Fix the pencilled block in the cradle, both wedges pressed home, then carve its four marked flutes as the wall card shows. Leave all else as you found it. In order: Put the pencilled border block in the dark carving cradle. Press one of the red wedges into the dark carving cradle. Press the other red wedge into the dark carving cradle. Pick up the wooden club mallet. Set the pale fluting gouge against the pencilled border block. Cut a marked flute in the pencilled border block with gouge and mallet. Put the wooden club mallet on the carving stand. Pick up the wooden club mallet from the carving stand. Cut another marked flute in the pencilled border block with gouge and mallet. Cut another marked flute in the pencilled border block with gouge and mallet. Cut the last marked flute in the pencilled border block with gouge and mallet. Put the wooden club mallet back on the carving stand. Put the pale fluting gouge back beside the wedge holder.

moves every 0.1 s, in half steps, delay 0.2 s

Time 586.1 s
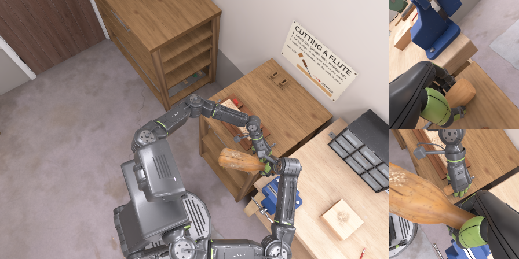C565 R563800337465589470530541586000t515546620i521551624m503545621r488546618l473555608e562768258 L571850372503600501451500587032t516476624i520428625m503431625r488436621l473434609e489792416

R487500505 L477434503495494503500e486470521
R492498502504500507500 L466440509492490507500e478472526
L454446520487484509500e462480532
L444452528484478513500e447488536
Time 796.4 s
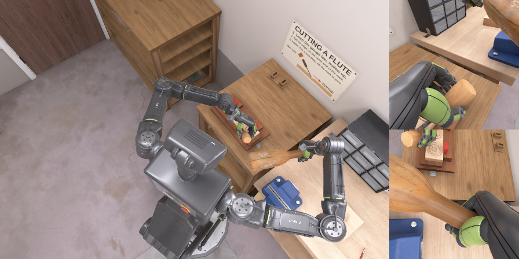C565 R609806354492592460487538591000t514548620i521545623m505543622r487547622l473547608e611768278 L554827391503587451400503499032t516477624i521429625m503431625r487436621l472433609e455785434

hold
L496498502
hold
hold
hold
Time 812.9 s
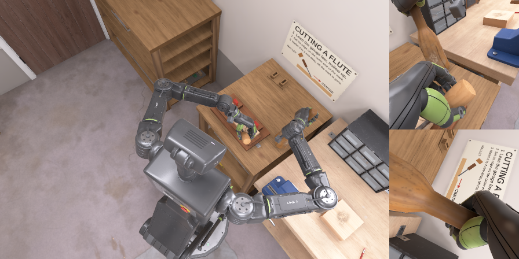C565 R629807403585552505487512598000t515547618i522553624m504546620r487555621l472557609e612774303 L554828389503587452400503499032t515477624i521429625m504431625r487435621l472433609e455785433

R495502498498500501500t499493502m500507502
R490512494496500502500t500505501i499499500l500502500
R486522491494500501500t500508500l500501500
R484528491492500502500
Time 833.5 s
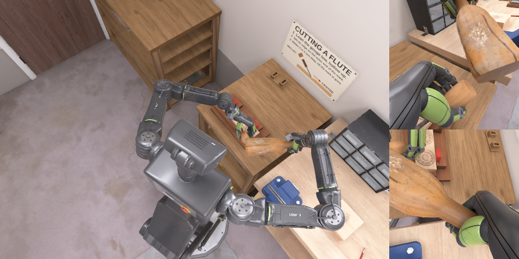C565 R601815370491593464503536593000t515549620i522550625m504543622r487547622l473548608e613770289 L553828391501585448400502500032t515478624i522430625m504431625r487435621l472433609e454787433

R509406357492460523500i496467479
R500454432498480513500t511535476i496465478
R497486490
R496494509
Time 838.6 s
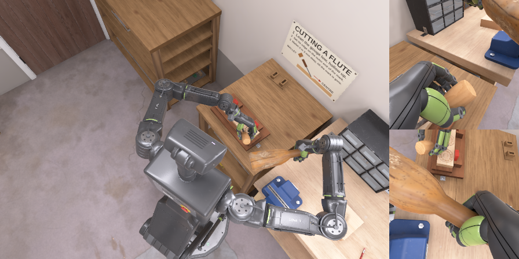C565 R605805354491590458476539589000t516549620i522552626m505538619r487547622l473548608e612767279 L554828389501585447400502500032t514477624i522429625m504431625r487435621l472433609e455786433

R509482509499504489500 L501488506496494505500
R507484508498504492500 L501494506497494504500
L499500503
R496492502501500502500 L497506499500500500500
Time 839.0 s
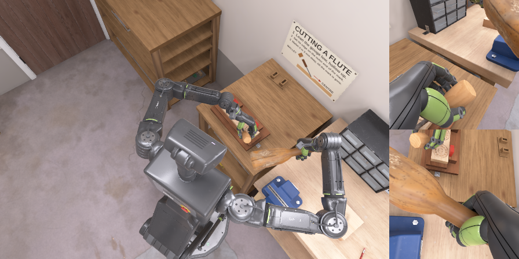C565 R608803355498591458482541589000t515550620i522552626m505538619r487547622l473548608e612766280 L555826390500584445400499497032t514477624i522429625m504431625r487435621l472433609e456785433

hold
R497494499500500504500 Lt506464486i498521493r501505498
hold
hold
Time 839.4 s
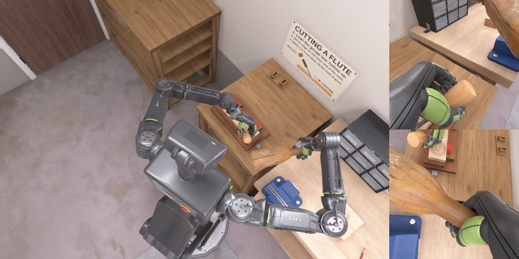C565 R608802356501591458483542589000t515550620i522551626m505538619r487547622l473548608e612765281 L555827391500584445400498497032t514477624i522429625m504431625r487435621l472433609e456785433

hold
hold
R494494501 L496498502t502464487i500522493r500503499
R496494505 L496498505
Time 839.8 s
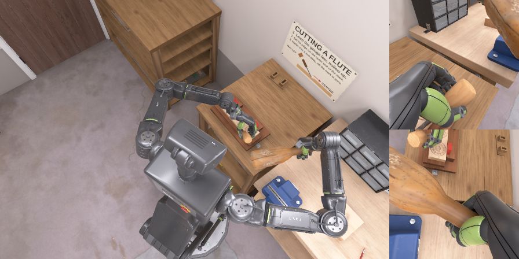C565 R608802356500590457483542589000t515550620i522551626m505538619r487547622l473548608e612765281 L555827391500584445400498497032t517477624i520429625m503431625r488436621l472433609e456785433

R496494505t512533477
hold
hold
hold
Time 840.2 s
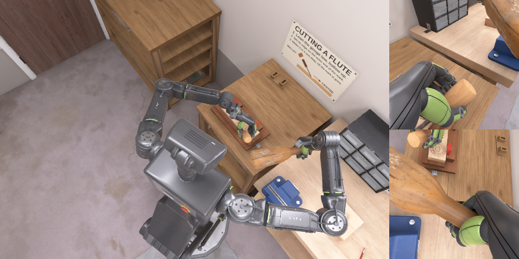C565 R608802356500590457483542589000t515550620i522551626m505538619r487547622l473548608e612765282 L555827391500584445400498497032t516477624i521429625m503431625r487436621l472433609e456785433

L499492498
L503490496
L503496496
L499502498
L497504499t501464486
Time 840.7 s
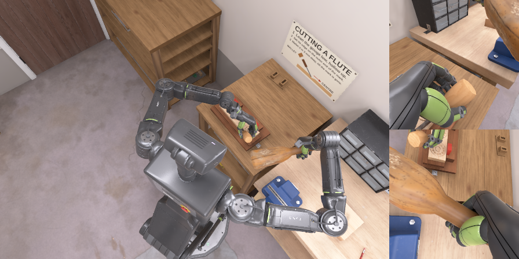C565 R608802356500590457483542589000t515550620i522551626m505538619r487547622l473548608e612765282 L556826391500584445400498497032t516477624i521429625m503431625r487436621l472433609e456785433

hold
hold
hold
R502530563507510496500 L496498497
R503566623512522489500 L498500496
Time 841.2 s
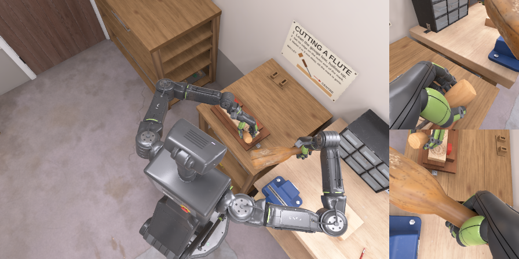C565 R608802356500590457483542589000t515550620i522551626m505538619r487547622l473548608e612765282 L556827391500584445400498496032t516477624i521429625m503431625r487436621l472433609e457786433

R491580643515534485500
R483558607512532489500 L498502501
R499478480500492509500i496465477
R521402362488456525500t514537476i497471481 Lt512461486i499516495m501509497r501504499
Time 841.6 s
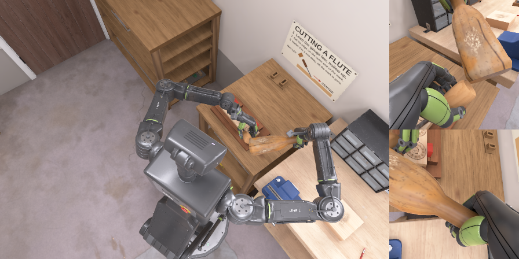C565 R609814376503593463499537593000t515549620i522550625m505537618r487547622l473548608e613769296 L556828391500584446400498496032t513478624i521430625m503431625r487435621l472433609e457786433

R524406362491462521500t514536476i497469479
R508456434498482513500t513535477i496465477 Lt507462486i499518494
R500488491
R496494509 L497500511t504463487i500521494m500510496
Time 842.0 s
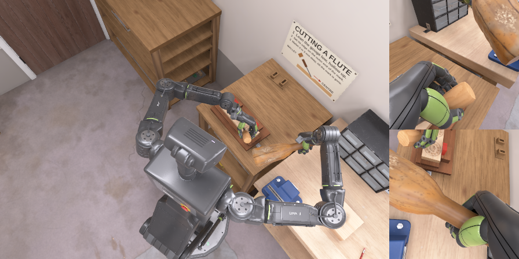C565 R612804361503591459478541589000t514549620i521549625m505536618r487547622l473548608e613767286 L556828390500584446400498497033t511478624i521430625m504431625r488434621l472433609e457786433

hold
Rt513534476 Lt504463487
R496492493498500505500
hold
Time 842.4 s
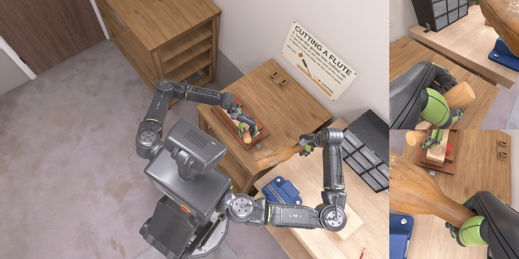C565 R612804361503591459477541588000t514549620i522550625m505537618r487547622l473548608e613766286 L556828391500584445400498496032t510478624i522430625m504431625r488433621l472433609e457786433

L497496495
L498496496t505463487i499519494m501511496
hold
hold
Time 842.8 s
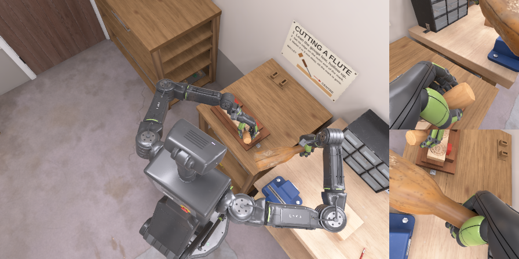C565 R612803359503591458477541588000t515549620i522550625m505537618r487547622l473548608e613766286 L556828390500584445400498497032t508478624i522431625m504431625r488433621l472433609e457786433

hold
hold
L494490497500494504500
L492486498498488508500
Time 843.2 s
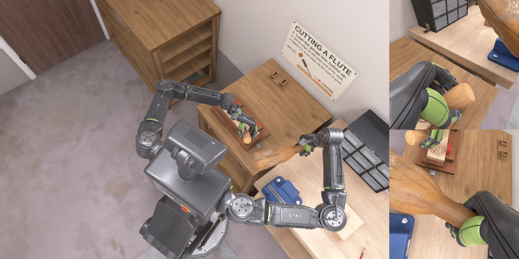C565 R612803360503591458477541588000t515549620i522550625m505537618r487547622l473548608e613766286 L556828390500584445400498497032t507478623i522431625m505430625r488432622l472433609e457786433

L493488499496488509500t505464487
L493492499496488509500
L493494499496486509500
L493496499498488508500
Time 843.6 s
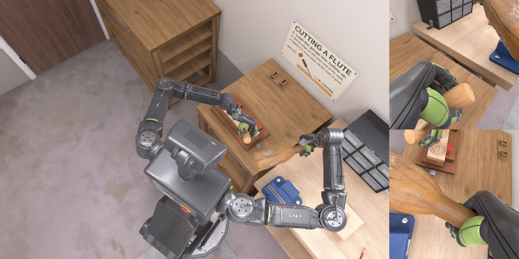C565 R612803360503591458477541588000t515549620i522550625m505537618r487547622l473548608e613766286 L555826390500583444401493490032t507478623i522431625m505430625r488432622l472433609e457784433

L495500498498492505500
L495504498
L497502499500500500500
hold
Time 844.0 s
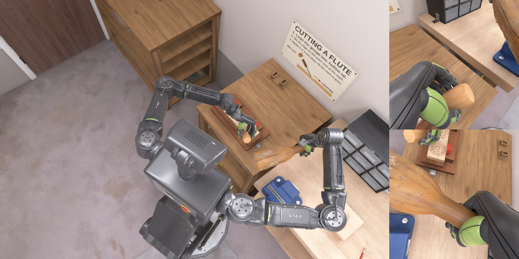C565 R612803360503591458477541588000t515549620i522550625m505537618r487547622l473548608e613766286 L555826389500582442402487482032t505478623i522432625m505430625r488431622l472433609e457782434

L497496499
hold
hold
hold
L496498502
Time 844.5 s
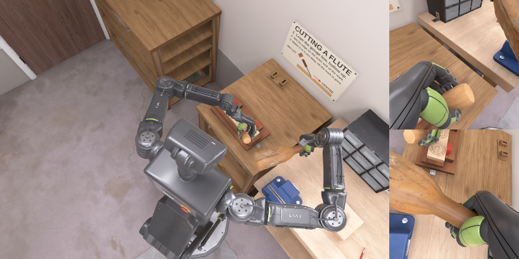C565 R612803360503591458477541588000t514549620i522550625m505537618r487547622l473548608e613766286 L555827389500582442402487482032t505478623i522432625m505430625r488431622l472433609e457782434

L496498505
L496498505
hold
hold
hold
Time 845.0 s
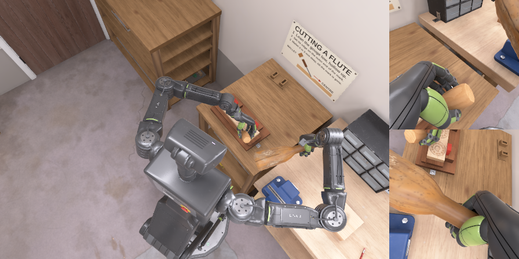C565 R612803360503591458477541588000t514549620i522550625m505537618r487547622l473548608e613766286 L555827390500581442402487482032t505478623i522432625m505430625r488431622l472433609e456782434

R486494491499504512500 L498498496t508464488
R478494485498508517500 L501498493
R477492483497508520500
R481492485498508517500
hold
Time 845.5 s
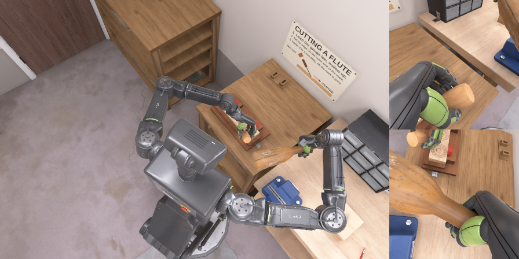C565 R610804358498591458478541588000t514549620i522550625m505537618r487547622l473548608e612767284 L555827390500582442402487482032t506478623i522432625m505430625r488431622l472433609e457783434

R495494498499502507500
R496494500
hold
L497496499
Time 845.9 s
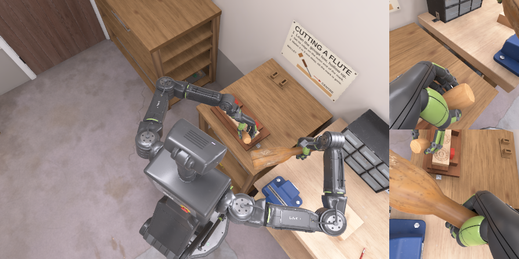C565 R608803356491590457479540589000t514549620i522550625m505537618r487547622l473548608e612767283 L555827389500582442402487482032t506478623i522432625m505430625r488431622l472433609e457783434

L497492499
L498488501
L498494501
Rt514535475 L497504499
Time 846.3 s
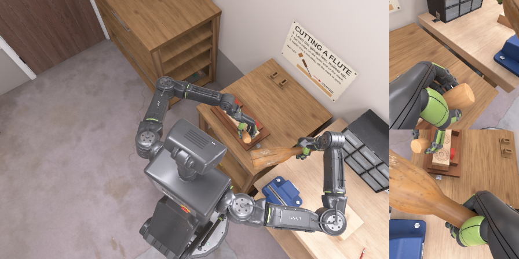C565 R608803356491590457479541589000t514549620i522550625m505537618r487547622l473548608e612767283 L555826390500582442402487482032t506478623i522432625m505430625r488431622l472433609e457782434

hold
L497500499
hold
hold
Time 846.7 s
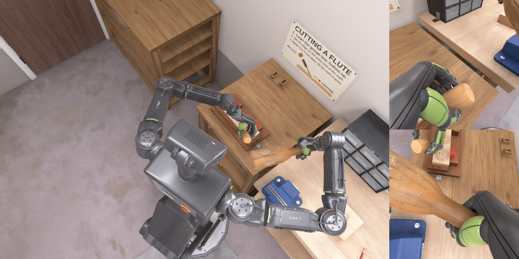C565 R608803356491590457479541589000t515549620i522550625m505537618r487547622l473548608e612767283 L555827390500582442402487482032t506478623i522432625m505430625r488431622l472433609e457783434

R506476469499484510500 L496498497
R513470457498478513500e499488485 Le502504499
R501512527503506501500 Le504496500
R483570620513542486500
R472600672517560477500
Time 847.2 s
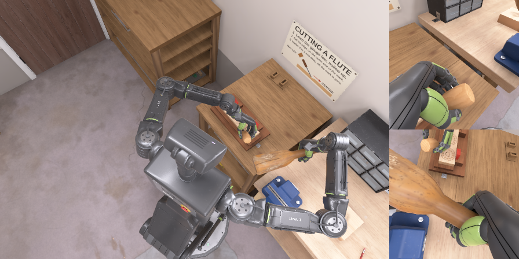C565 R609801351492589455470541586000t515549620i522550625m505537618r487547622l473548608e612766280 L555827390500582442402487482032t506478623i522432625m505430625r488431622l472433609e457783433

R472588654516556480500
R493496508502504504500 L497498499
R516402362489456526500i497473482 Lt515463488l500502500
R520396344490456524500t515537475i497471480 Lt517462487i498515495m500510496r500505499
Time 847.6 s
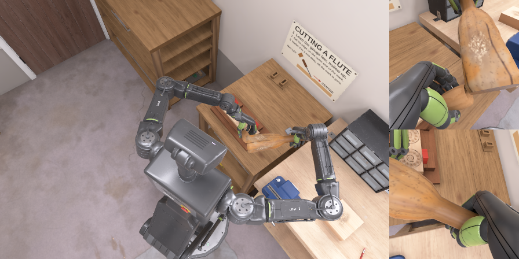C565 R606819379493594465504535594000t514547620i521545623m505535617r487547622l472550609e613771297 L555828391500582443403487482031t500478623i522434624m505431625r487430622l472433609e457782434

R504446418497478515500t514535476i496467478 L499494489
R500484484498496508500 Lt511462487m500510497r500504499l500499500
Lt508463487i499520494
Rt515535475 Lt506463487m500511496
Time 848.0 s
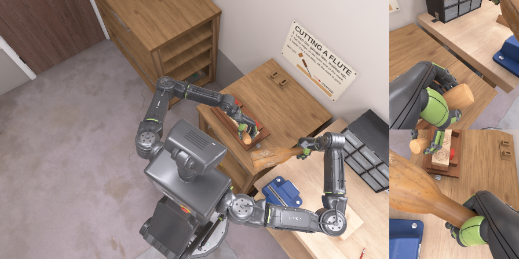C565 R609804356492591459476539589000t514550620i521548625m505536618r487547622l473548608e612767282 L555827388500582443402487482032t506478623i522431625m505431625r487432622l472434609e458782434

R496492500
Lt506464487r501505499l500501500
hold
L497496495
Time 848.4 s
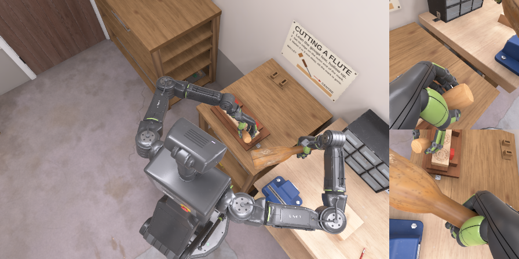C565 R609804358492590457476540589000t514550620i521548624m505536618r487547622l473548608e612767283 L555827390500581442402487482032t504477623i522431625m505430625r487431622l472433609e457782434

R496492497 L497496495
R496492497 Lt507465488r501507498
hold
hold
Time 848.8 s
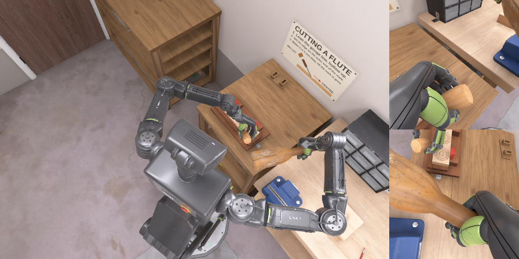C565 R609804356492590458477540589000t514550620i522548624m505536618r487547622l473548608e612767283 L556827389500582442402487482031t502477623i522432625m505430625r488430622l472434609e458782434

L496496497
L495490498499498503500
L496486500497496506500t507465488i498518494l501500500
L494488501496494509500
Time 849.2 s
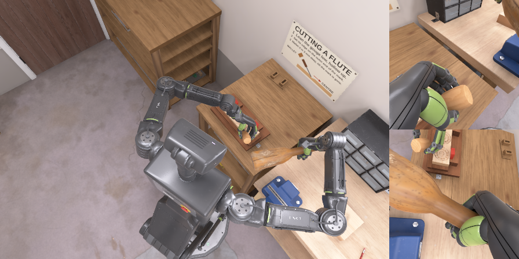C565 R609804356492590458477540589000t514550620i522548624m505536618r487547622l473548608e612767282 L555827389500581442402487482031t501477622i522432625m505430625r488430622l472434609e458782434

L494494501498494508500
L496500500r500507498l501502499
L497504499
L497504499500500500500
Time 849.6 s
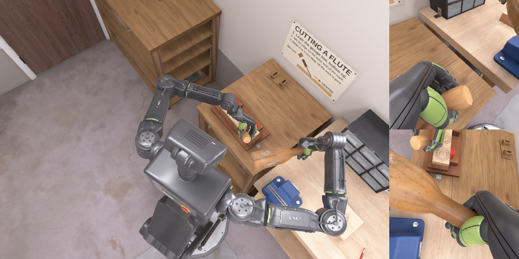C565 R609804356492590458477540589000t514550620i522548624m505536618r487547622l473548608e612767282 L555825389497580440404481479031t499477622i521433625m505430625r488429622l473433609e458780434

hold
hold
hold
Lt508466489l501501500
L496498502
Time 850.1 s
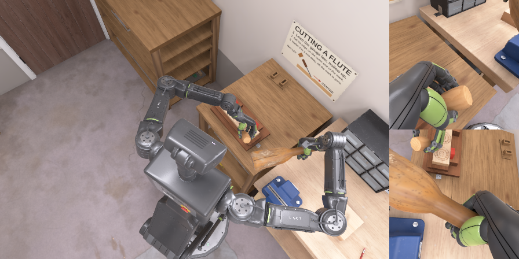C565 R609804356492590458477540589000t514550620i522548624m505536618r487547622l473548608e612767282 L555826389497580440404480479031t499477622i521433625m505430625r487429622l473433609e459781434

L496498505
L496498505
hold
hold
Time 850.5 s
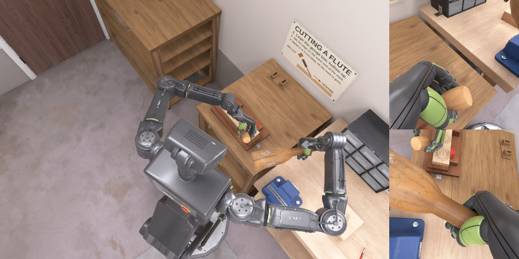C565 R609804356492590458477540589000t514550620i522548624m505536618r487547622l473548608e612767282 L555826389497580440404480479031t499477622i521433625m505430625r487429622l473433609e458781434

L495494496
L495490491
L495494491
L495502496
hold
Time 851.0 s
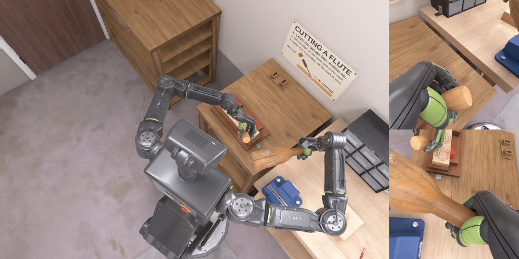C565 R609804356492590458477540589000t514550620i522548624m505536618r487547622l473548608e612767282 L555826389497580440404480479031t498477622i521433625m505430625r487429622l473433609e458781434

Lt508466489l500501500
L497498499
hold
R496492493498498505500
R491476457498492508500t515536474i496468479 L496498497
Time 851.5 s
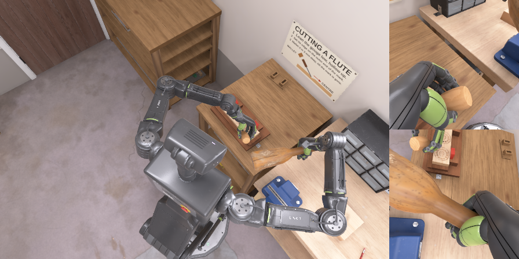C565 R609804356492590458477540589000t514550620i522548624m505536618r487547622l473548608e612767282 L554826388497580440404480479030t498477622i521433625m505430625r487429622l473432609e458781434

R485470438499494510500
R482512512504518498500 L495498496
R481568612510548485500e510512561
R479600675515562478500
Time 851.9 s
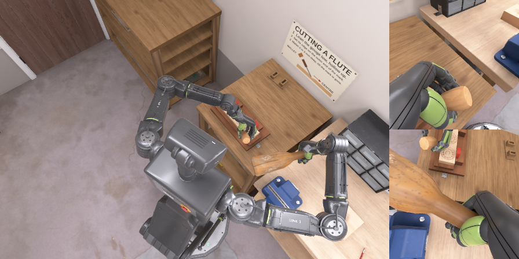C565 R608801349492590456473540588000t514550620i522548625m505537618r487547622l473548608e611766277 L555826388497580440404480479030t498477622i521433625m505430625r487429622l473432609e458781434

R481586655516554480500
R494500510504504503500
R510406363491458525500t516538473i497473482 Lt516465491i500512496l500503500
R512398346490456524500i497471480 Lt525462490i499511496m500508497r500506498l501502500
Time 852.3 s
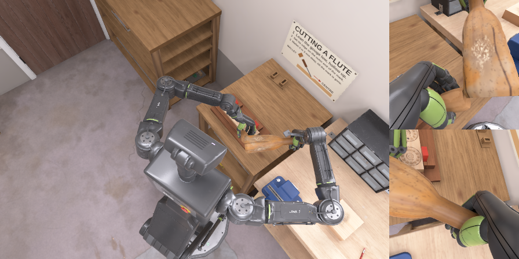C565 R604819376493594466509534594000t514548620i521545623m505535617r487547622l472550609e613770293 L554827390497581441405480478029t492478620i521437624m504432625r487429622l472430609e458781434

R500444416495474516500t515535474i497468479 Lt522462489l501502500
R499484485 Li499515495
L498502513t511463487i499520493m500510496r501503499l500502500
Lt508464487m500511496
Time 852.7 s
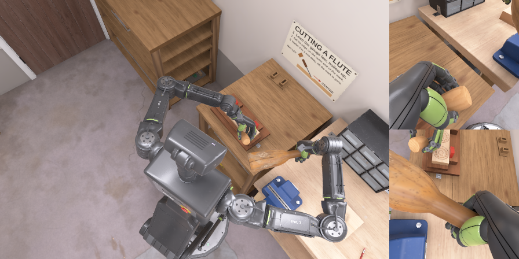C565 R606804352492591459481539590000t514550619i521547624m505536618r487547622l473548608e611767278 L554826387497580441404481479032t501478623i521432625m505431625r487430621l472432609e458781434

Lt507464488l500502500
hold
Lt508465488l501501500
L497496495
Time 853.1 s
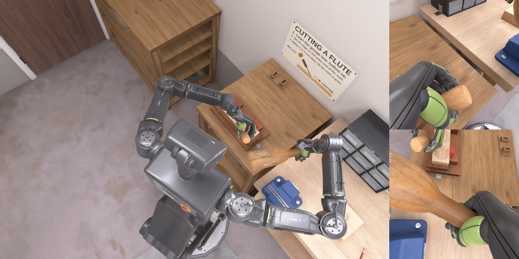C565 R607805355492590458481540590000t514550619i521547624m505536618r487547622l473548608e612767279 L554827389497580440404480479031t500477622i522432625m505430625r488429621l472433609e458781434

L498496496t507465489i499519494l502502500
L498496496
hold
Lt509466489i498515494r501504499l502504499
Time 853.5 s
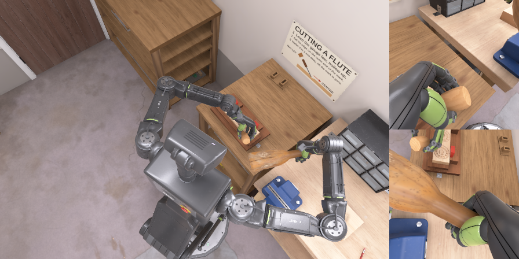C565 R607805353492591458481540590000t514550619i521547624m505536618r487547622l473548608e612767278 L554826387497580440404480479030t496477621i522434624m505430625r488428622l472432609e458781434

hold
R497494499501500506500
L497494499498498501500t509466490l502503499
L498488501496494502500
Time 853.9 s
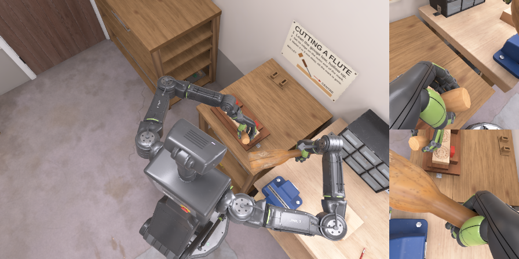C565 R607805354492591458481540590000t514550619i521547624m505536618r487547622l473548608e612767279 L555826387497580440404480479029t494477621i521435624m505431625r488428622l473431609e459781434

L499486503496492502500
L500490504496492502500i500513496l502503500
L499492503496492502500
Rt516536473i497470480 L499494503497492504500
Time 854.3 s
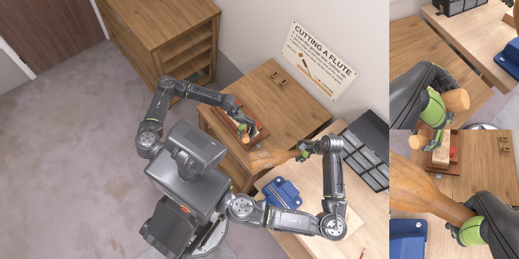C565 R607805354491591459481539590000t514550619i521547624m505536618r487547622l473548608e612767278 L555825387498579439405479476028t491477620i521436623m505431625r488428622l473430609e459780434

L499498503497494504500
L498504501
L496506500l500503500
L495502498
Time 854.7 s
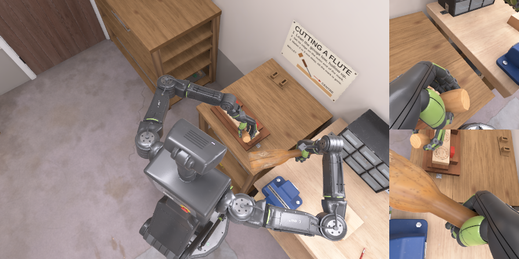C565 R607805354491591459481539590000t514550619i521547624m505536618r487547622l473548608e612767278 L556824388500577437407476471028t491476620i522437624m505431625r489427622l474429609e459780434

hold
hold
hold
L495494498
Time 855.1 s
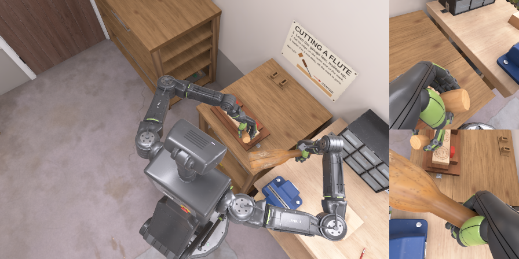C565 R607805354491591459481539590000t514550619i521547624m505536618r487547622l473548608e612767278 L555825388500578437407476471028t491476620i522437624m505431625r489427622l474429609e459780434

L491490496e496492502
L491496496e496494502
L494504497
hold
hold
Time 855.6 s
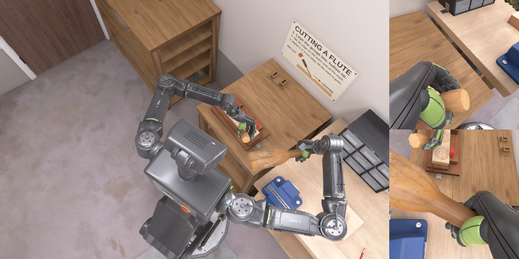C565 R607805354491591459481539590000t514550619i521547624m505536618r487547622l473548608e612767278 L555824388500578437407476471028t491476620i522437624m505431625r489427622l474429609e458779434

Ll499504500
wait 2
L495494498
L495490498
L495496498
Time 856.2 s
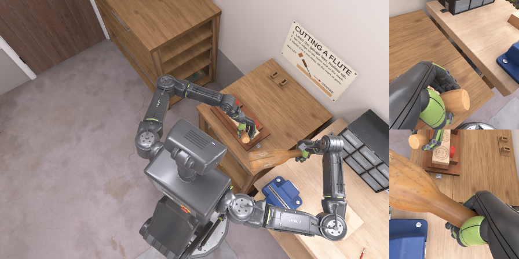C565 R607805354491591459481539590000t514550619i521547624m505536618r487547622l473548608e612767278 L555825388500578437407476471028t491476620i522437624m505431625r489427622l474429609e458779434

L496502497
L496504497
hold
hold
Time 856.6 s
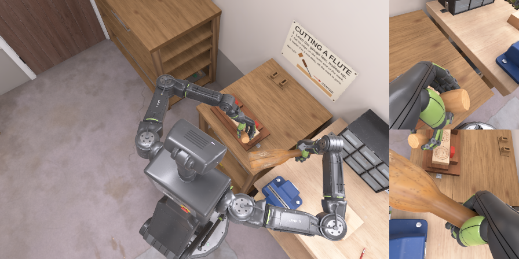C565 R607805354491591459481539590000t514550619i521547624m505536618r487547622l473548608e612767278 L554825387500578437407476471028t491476620i522437624m505431625r489427622l474429609e458779434

hold
L496494502t513467491i498512496r499504499l498504500
L498490501
L498496501
L496502497l500505499
